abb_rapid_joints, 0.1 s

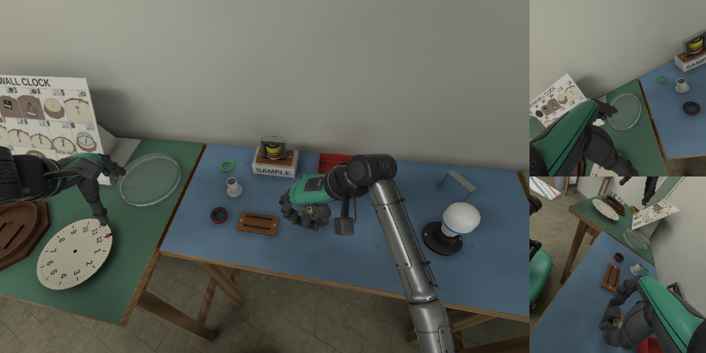R joints 10 52 11 108 85 -88 -50, 433 -337 61, -1 0 -100, 45 89 -1, 55, tips 15 10 124, 23 80 125, 6 80 125, -10 42 57, -22 41 52. L joints 98 39 -79 122 58 -94 79, 470 51 191, 0 1 -100, -100 0 0, 96, tips 15 12 123, 21 -106 124, 4 -106 125, -13 -107 122, -28 -104 102. Torso joints 215. Base. Camera 136 -278 617, 61 3 -79, -8 -99 -10
T_ROB_R: MoveAbsJ [10.2,52.4,11.1,108.0,85.0,-88.1,-49.7], vmax, fine, tool0;
T_ROB_R: g_MoveTo 55.0;
T_ROB_R: Set_thumb [15.1,9.9,124.1];
T_ROB_R: Set_index [23.5,80.0,125.2];
T_ROB_R: Set_middle [6.4,79.9,125.1];
T_ROB_R: Set_ring [-10.2,41.7,56.8];
T_ROB_R: Set_little [-21.6,40.8,51.8];
T_ROB_L: MoveAbsJ [97.7,39.1,-78.7,122.4,58.0,-94.1,79.0], vmax, fine, tool0;
T_ROB_L: g_MoveTo 96.0;
T_ROB_L: Set_thumb [15.1,12.0,123.1];
T_ROB_L: Set_index [21.1,-105.7,124.2];
T_ROB_L: Set_middle [4.0,-106.3,125.3];
T_ROB_L: Set_ring [-12.5,-106.8,121.6];
T_ROB_L: Set_little [-28.1,-104.4,102.2];
Set_torso [215.2];
Set_base [0.0,0.0,0.0];

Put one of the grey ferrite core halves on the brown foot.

T_ROB_R: MoveAbsJ [20.1,50.2,-0.9,108.9,83.1,-87.7,-47.3], vmax, fine, tool0;
T_ROB_R: g_MoveTo 40.1;
T_ROB_R: Set_thumb [16.0,26.4,122.3];
T_ROB_R: Set_index [22.7,71.1,124.2];
T_ROB_R: Set_middle [6.2,71.0,123.3];
T_ROB_R: Set_ring [-10.5,42.0,56.5];
T_ROB_R: Set_little [-21.6,41.8,50.8];
T_ROB_L: MoveAbsJ [97.7,39.1,-78.6,122.5,58.0,-94.0,79.0], vmax, fine, tool0;
